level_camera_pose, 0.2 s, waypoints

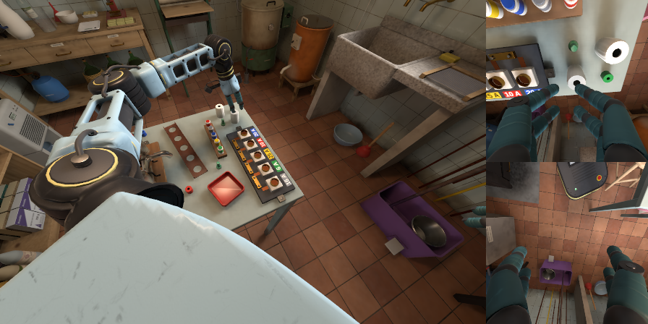R 455 294 20, 0 100 0, -54 0 84, 112, tips 19 -66 131, 19 66 131, -19 66 131, -19 -66 131. L -32 445 572, 20 98 5, -30 1 95, 22, tips 19 19 131, 19 -19 132, -19 -19 131, -19 18 131. Base. Head 35 57. Camera 549, 0 84 54, 100 0 0
R614573255500600500446500584112t500500500i500500500m500500500r500500500 L492611393520598505470501595022t500500500i500500500m500500500r500500500 B500500500 E500500

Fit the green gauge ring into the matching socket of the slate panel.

R614574255500600500446500584112 L490614409520596520430500571021
